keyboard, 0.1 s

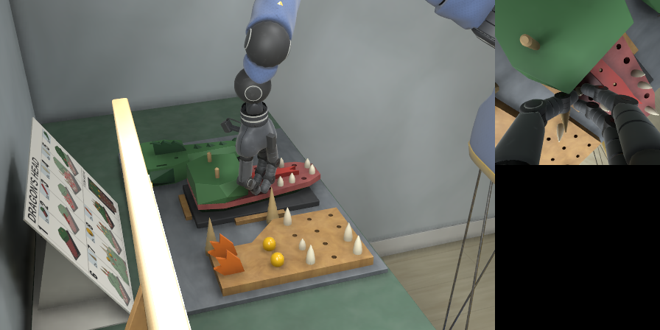R 1 724 1194, 2 99 13, 57 -11 81, 0, tips 0 -10 176, 15 15 178, -15 4 176. Base. Camera 809, -2 49 87, 100 3 0

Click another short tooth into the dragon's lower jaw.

> d1 r10 s2 q1 thumb 0 -3 1 index 0 3 1 middle 0 1 0
